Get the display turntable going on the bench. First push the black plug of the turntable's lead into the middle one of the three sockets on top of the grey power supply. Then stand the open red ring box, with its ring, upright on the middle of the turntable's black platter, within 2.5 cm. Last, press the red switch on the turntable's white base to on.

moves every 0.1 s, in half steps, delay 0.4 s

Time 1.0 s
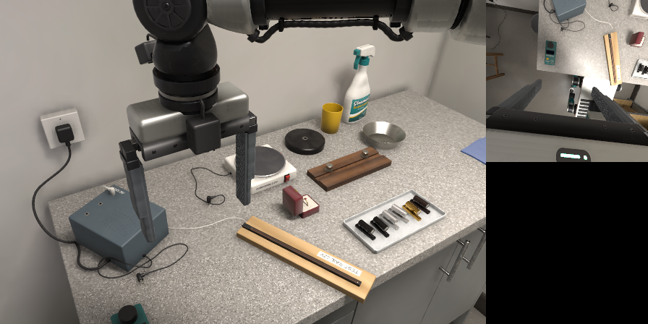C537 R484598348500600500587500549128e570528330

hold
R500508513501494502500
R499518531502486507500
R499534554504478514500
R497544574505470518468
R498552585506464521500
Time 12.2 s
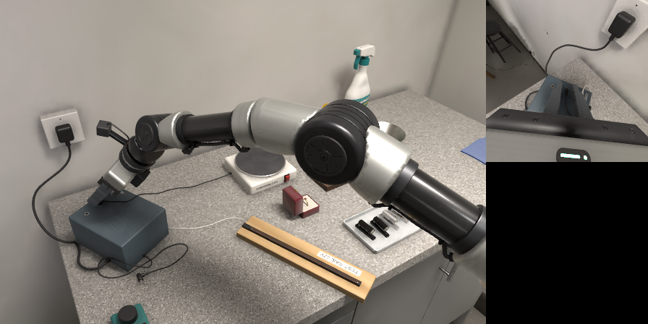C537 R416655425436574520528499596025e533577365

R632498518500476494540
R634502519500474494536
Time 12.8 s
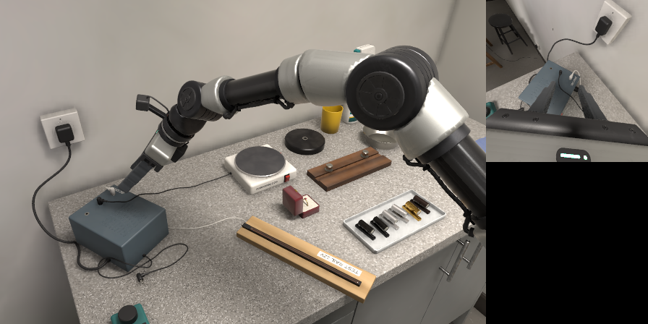C537 R439644427437576513517497599066e551559370

R636504521500474494500
R636504521500474494500
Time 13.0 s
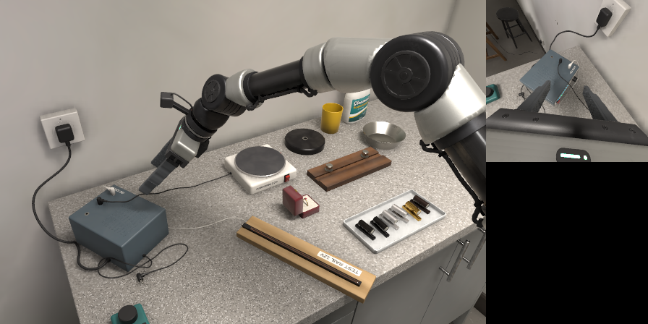C537 R450644429437577508509497600084e559555374

R636504519498476493500e567488514
R638504520498476491500
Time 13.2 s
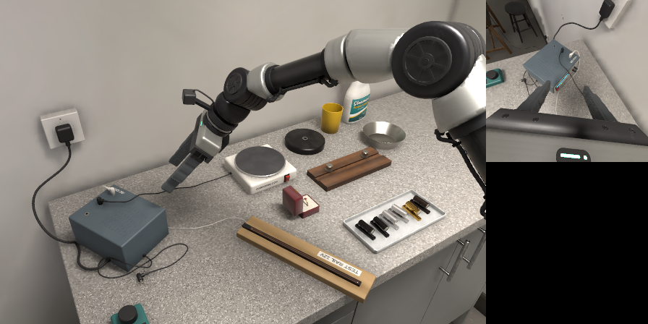C537 R461645431439579504502497600084e566552376

R636502521498476491500
R636504521500474492500
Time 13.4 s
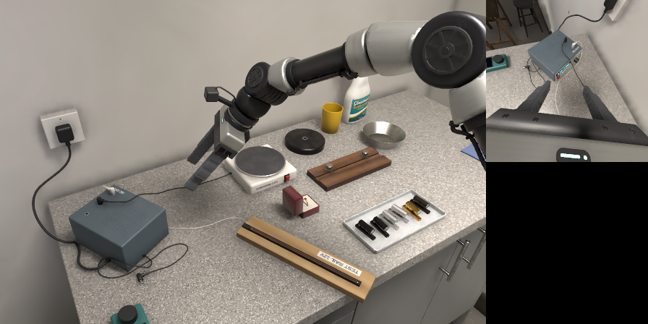C537 R473645433440580499494496600084e574551379

R636506521500474494500
R636514521500476494500
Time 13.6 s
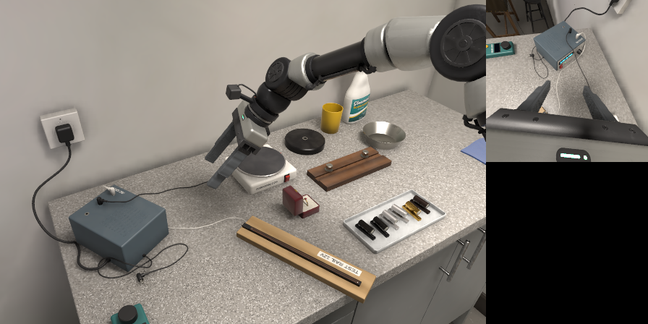C537 R484645434442581495487497599084e580549380

R634526521500476494500
R627544521498478493500
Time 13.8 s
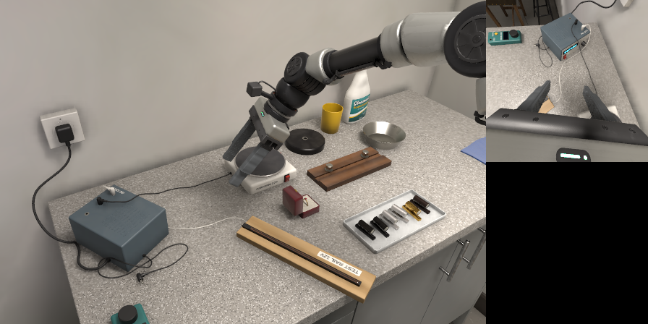C537 R496645436444582491480497598084e585548381

R618562518500478494500
R606576517500480494500
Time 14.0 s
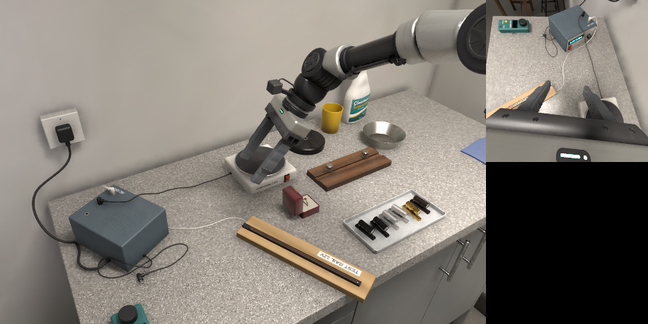C537 R507646438446583487473497596084e590548382

R594582515500482494500
R578576513499486496500
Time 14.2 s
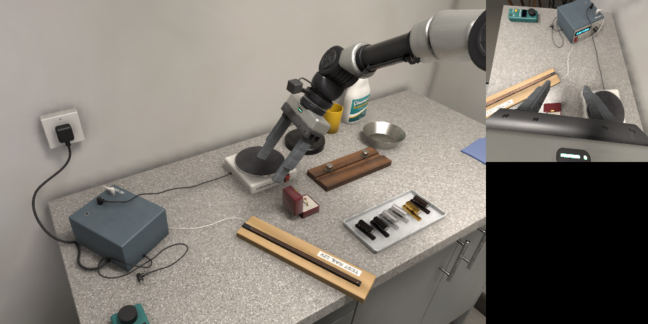C537 R519647440449584484466498594084e595549383

R560562509499490496500
R536538504
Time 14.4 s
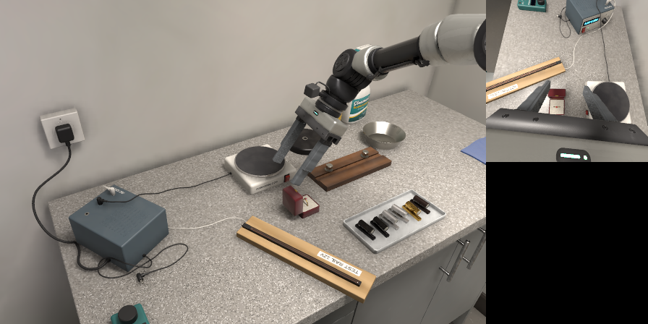C537 R529652442451585480460499592084e598551386

R516518503
hold
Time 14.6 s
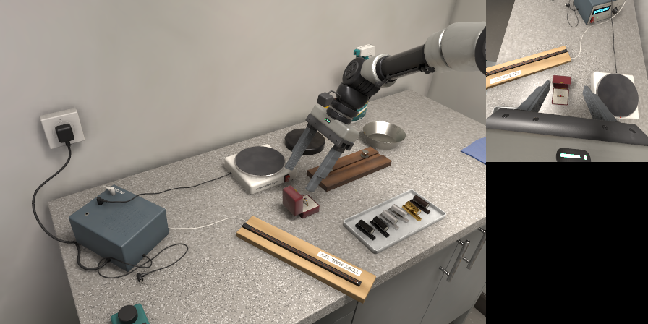C537 R537659443454586478455499589084e601555389

hold
hold
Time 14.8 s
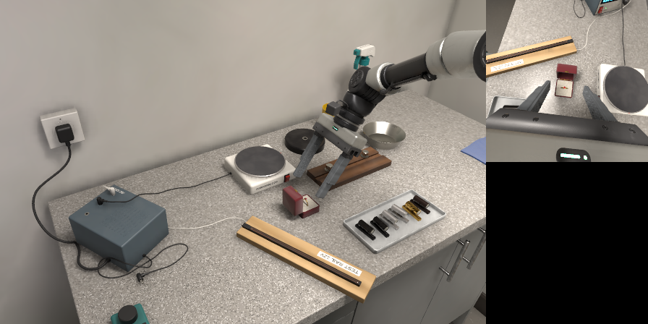C537 R543665444456586476452500588084e603558391

hold
R495516496
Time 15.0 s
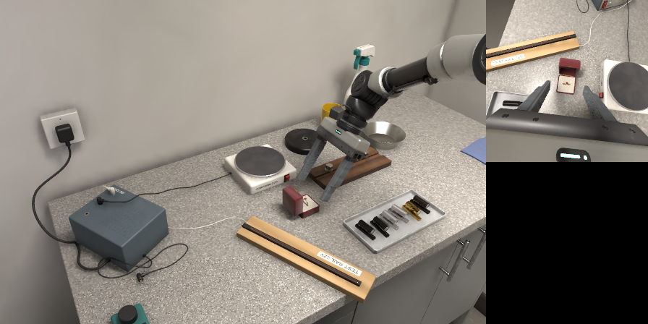C537 R545667444456586475451500587084e604559392

R490532493
R484546489
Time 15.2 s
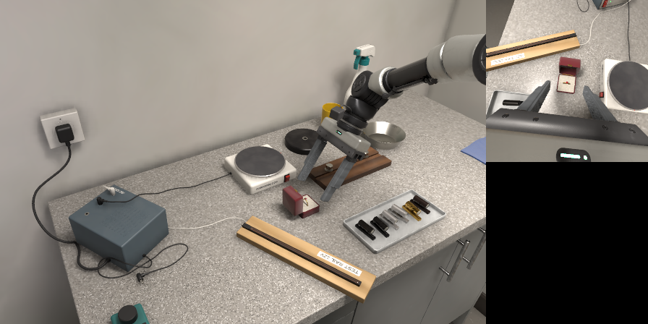C537 R545667444457587475451500587084e604559392

R480552490500498500500
R480550490
R482546490
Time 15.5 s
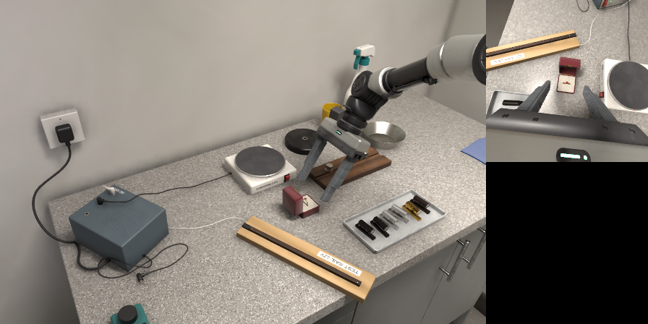C537 R545667444457587475451500587084e604559392

R490530493
hold
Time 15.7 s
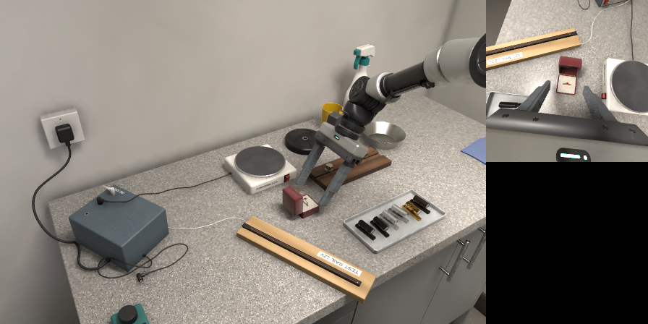C537 R544671443457587475451501587084e603561393

hold
R500502500
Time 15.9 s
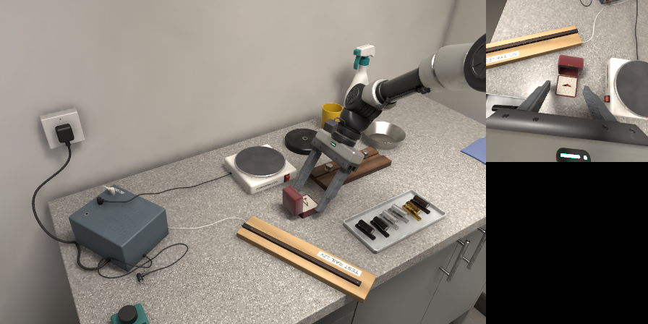C537 R542675442457587475451501587084e602563395

R500502500502500501460
R500500500502500501460
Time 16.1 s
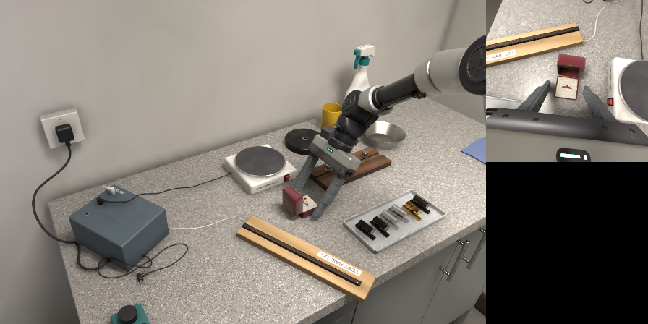C537 R541679442457587475450501587084e602565396

R500500500500500500460
R500500500500500500460
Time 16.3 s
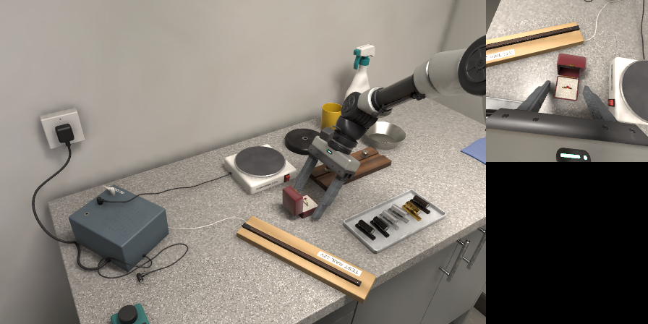C537 R541679442457587475450501587084e602565396

R500500500500500500490
R500500500500500500490
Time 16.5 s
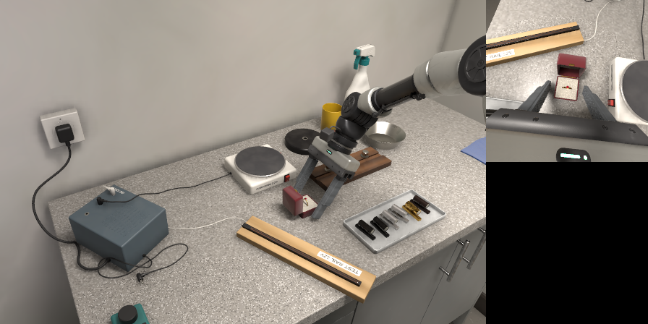C537 R541679442457587475450500587071e602565396

R500498500500500500490
hold
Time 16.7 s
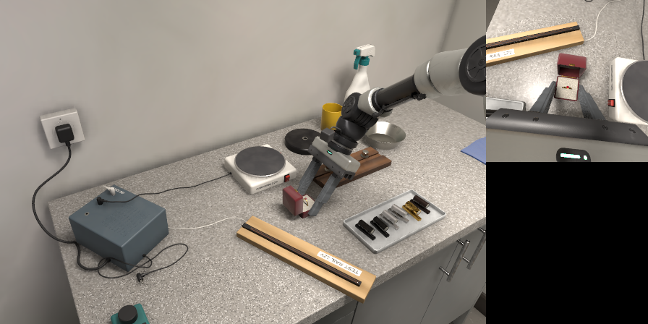C537 R541679441457587475450500587055e602565396

hold
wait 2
R498476506500506500500
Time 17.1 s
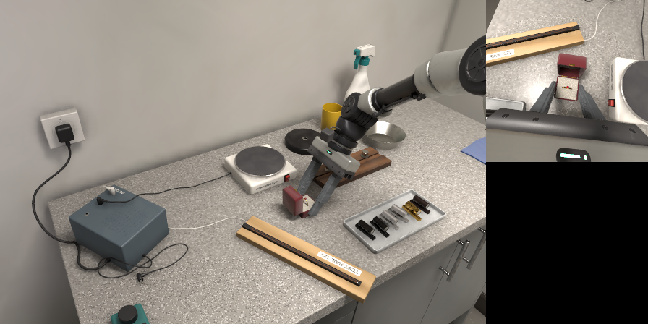C537 R541679441457587475450500587055e602565396

R495450509500512500500
R489420516500522500500
R484406518500528500500
R480412525500536500500
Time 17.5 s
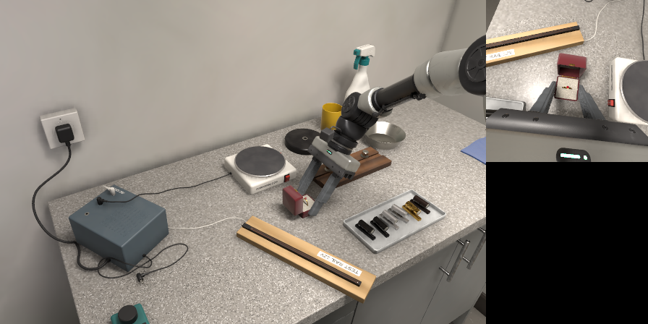C537 R541679441457587475450500587055e602565396

R476428531499540502500e485454464
R472452538499544502500e481468473
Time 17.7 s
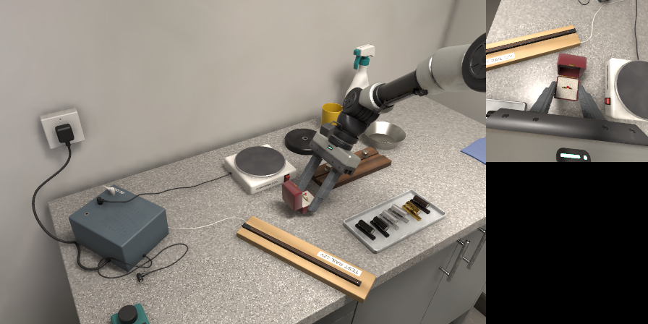C537 R540675443456587477454500589055e602563394

R469470541499546502500
R469488541500546500500
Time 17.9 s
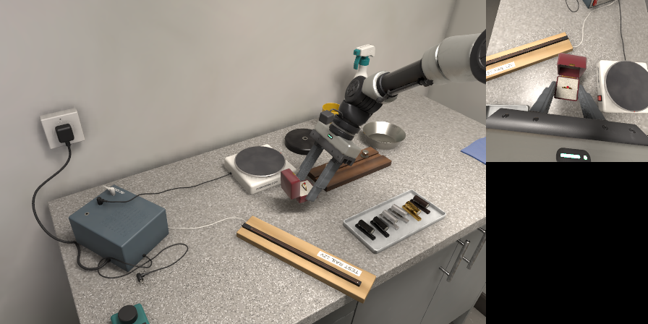C537 R539667444454587481462500592055e602558391

R471496541500546500500
R471502541500546500500
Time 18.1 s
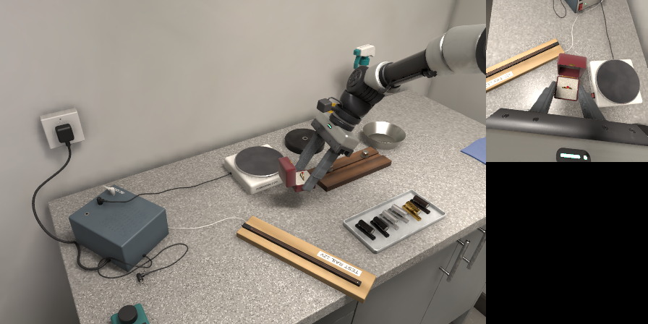C537 R537661447452587487474500596055e601554388

R470502543500546500500
R470504543500546500500
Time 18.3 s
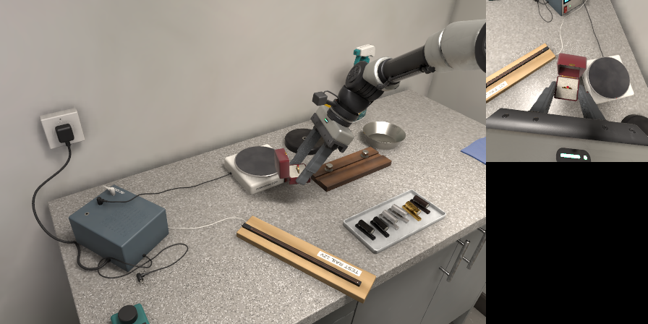C537 R534659450450587493487500599055e599552386

R469502543502546501500
R471504541502546501500
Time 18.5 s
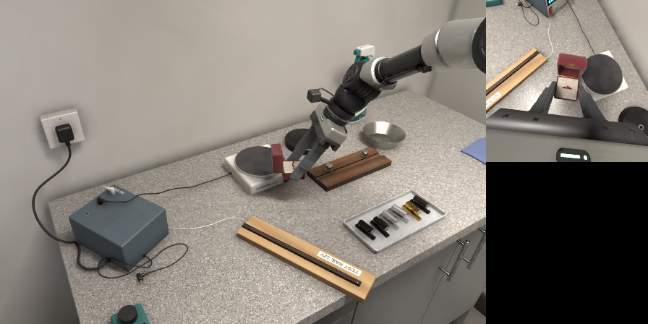C537 R532658454450587500500500600055e597551385

R471502541502546501500
R473504542500546500500
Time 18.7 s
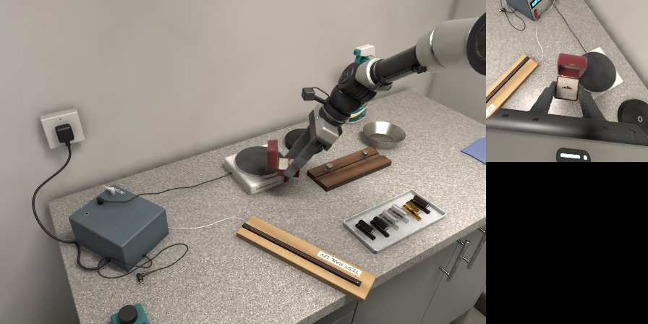C537 R529659457451587506514501599055e595550385

R473504542500546500500
R473504542500546500500
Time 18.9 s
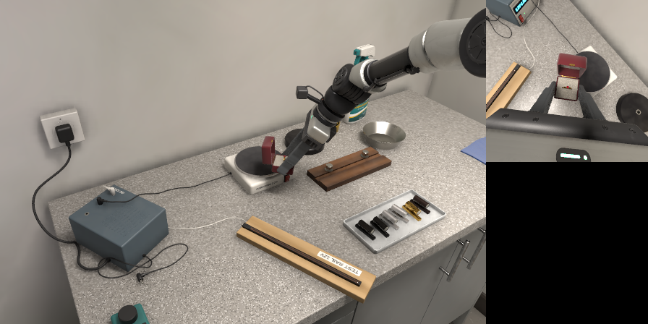C537 R526659461452587513527501596055e592550384

R475504541501546498500
R475504541501546498500
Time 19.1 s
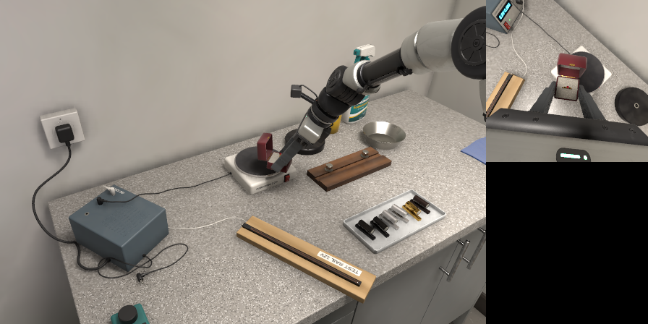C537 R524659465454586520540500592055e589550383

R474504540502544499500
R474504540502544501500
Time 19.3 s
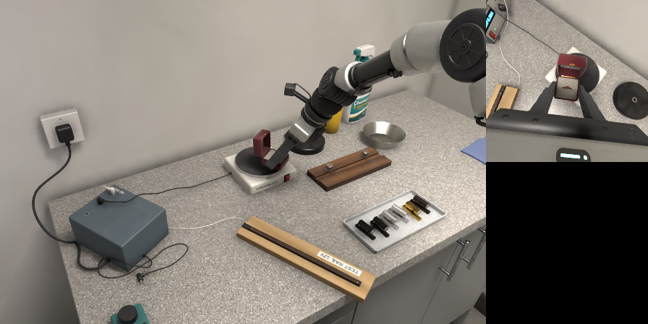C537 R522660468457587525552501586055e584551383

R474502538502544501500
R478502533500540500500
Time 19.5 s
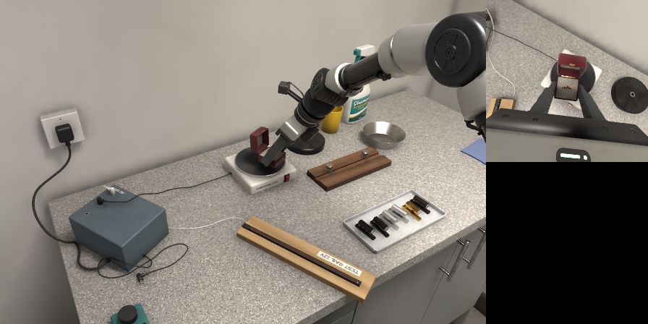C537 R520660472461587531563501578055e579551382

R481500528500532500500
R489500517502520501500
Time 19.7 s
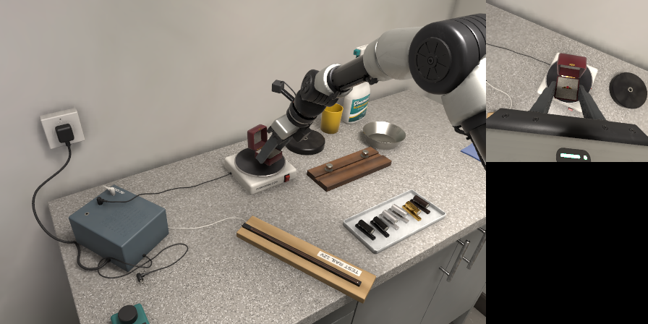C537 R518661475466587536572500569055e573553380

R495500509502510501500
hold
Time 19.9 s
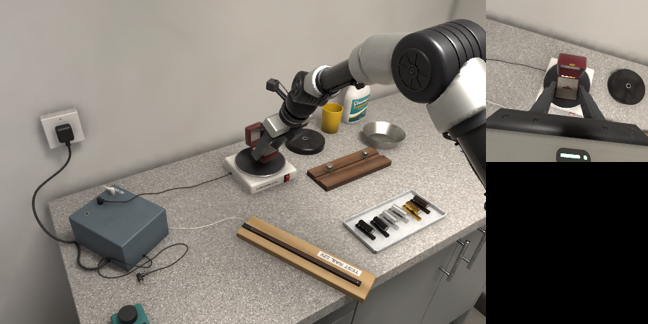C537 R515661478470587540581501559055e567555379

hold
hold
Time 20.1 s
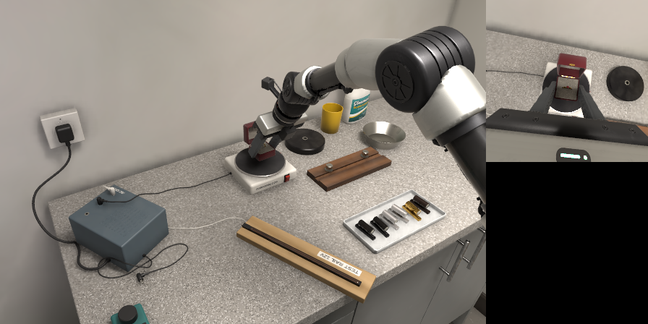C537 R514661480474587542586501552055e561557378

R500516500
R500532500
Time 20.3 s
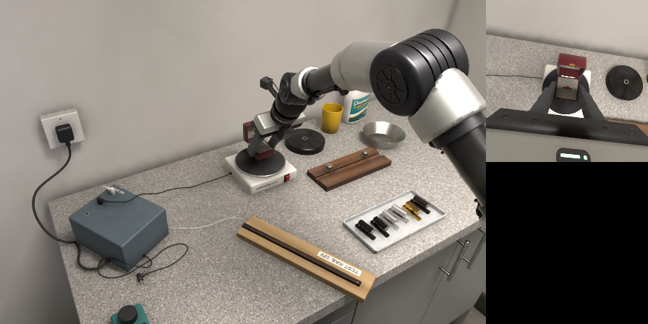C537 R514661481475587543587500549055e559558377

R499540502
R500534500
R500520500
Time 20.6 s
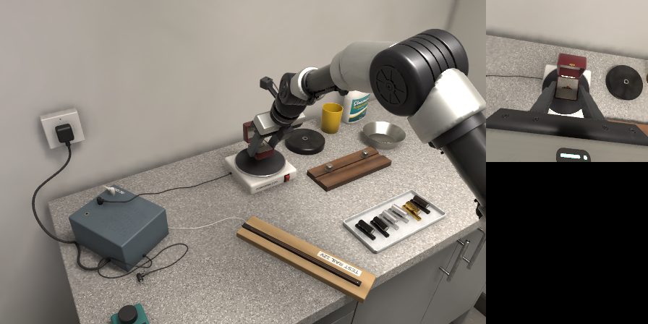C537 R514661481475587544587500549055e559558377

hold
hold
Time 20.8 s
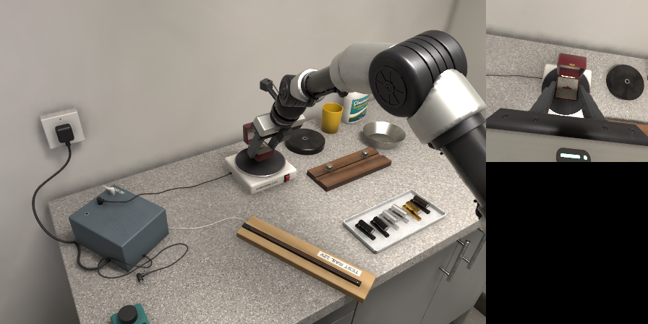C537 R514663481475587543587500549055e559559378

hold
R500502500500502500529
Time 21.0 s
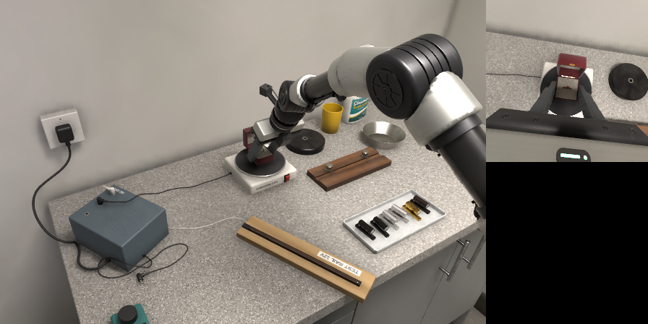C537 R513667481475587543587500549055e559561379

hold
hold
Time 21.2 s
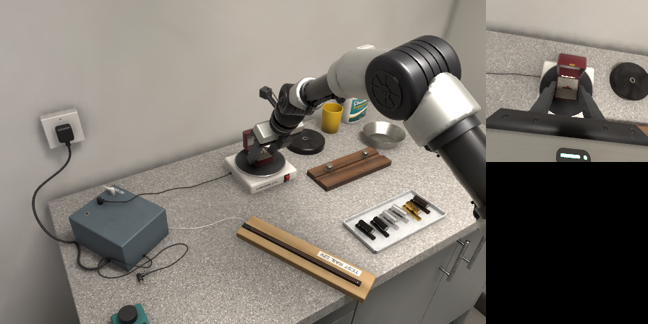C537 R513668481475587544587500549055e559561379

hold
hold
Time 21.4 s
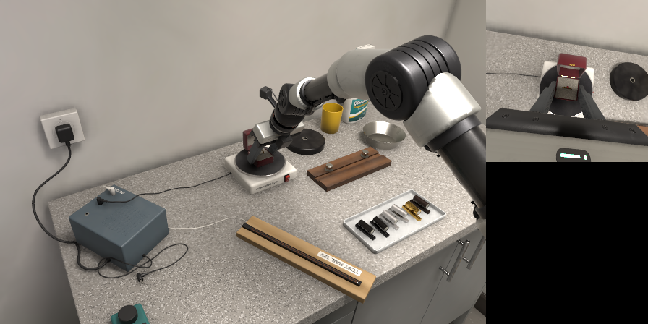C537 R513668481475587544587500549055e559561379

hold
R510488480
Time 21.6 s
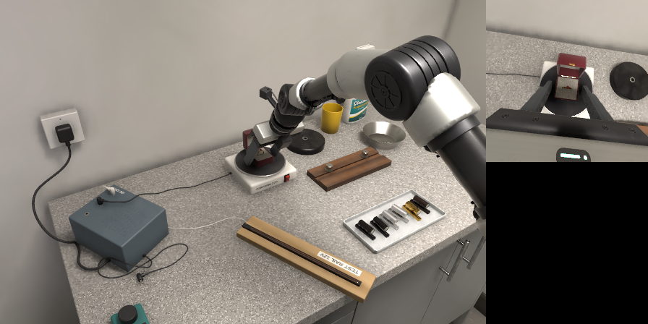C537 R513668481475587544587500549084e558561379

R521476463
R533466443
R542466435499498498500
R552474438495498496500
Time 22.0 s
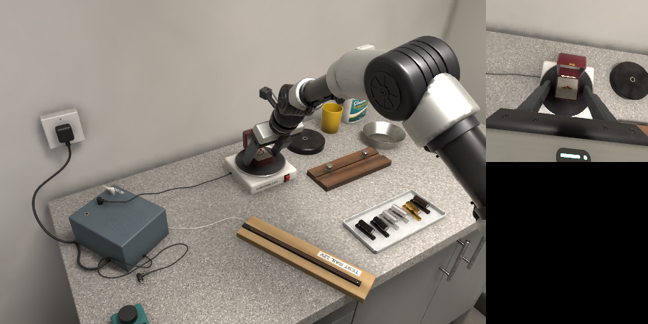C537 R513668481475587544587500549084e558561379

R559482442491498495500
R564492452487500494500
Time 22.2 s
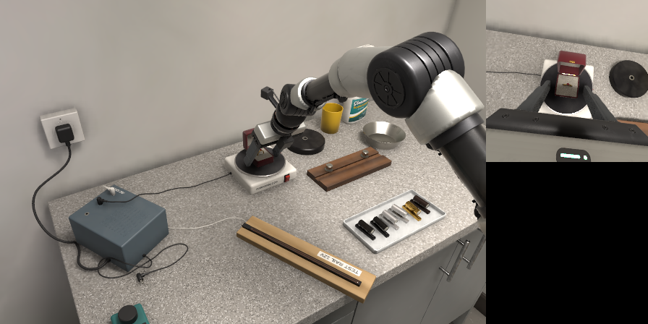C537 R515666479475586544587500549084e559558377

R566500459486500492460
R565504465486500492460
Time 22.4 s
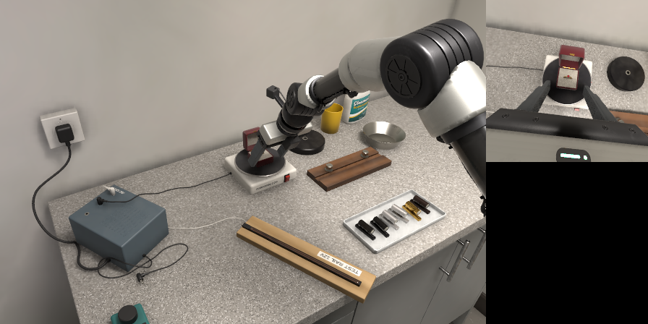C537 R518663473475586544587500549084e562553374

R559504471488500492460
R541504481491500495460
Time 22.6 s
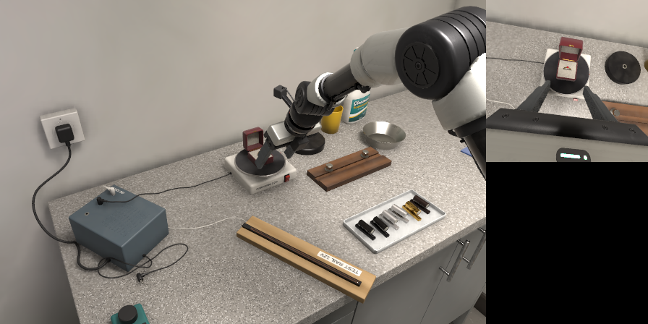C537 R523661468476587542587500549084e565548371

R522502490496500499460
R507502496498500499477
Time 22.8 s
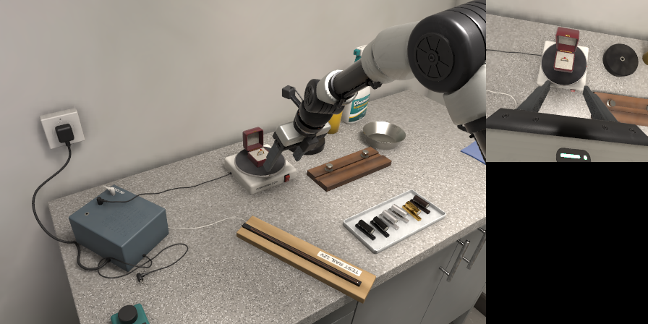C537 R528661465478589539587500549078e568546370

hold
hold
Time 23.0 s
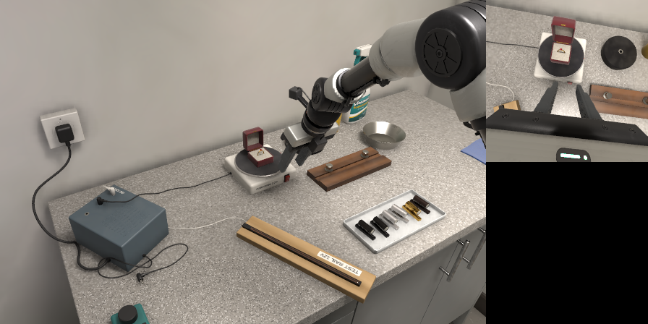C537 R534661462480591536587500549044e569544369

hold
hold
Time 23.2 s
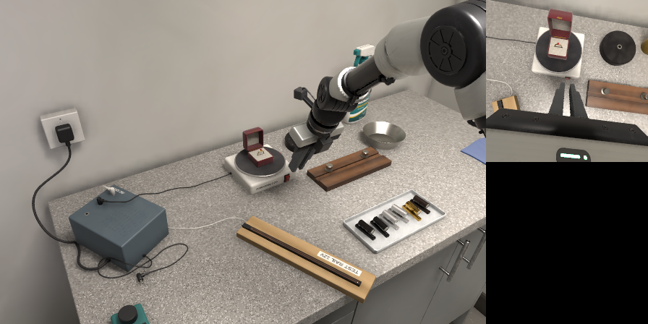C537 R536662461481592534587500549002e571544369

hold
R499518502
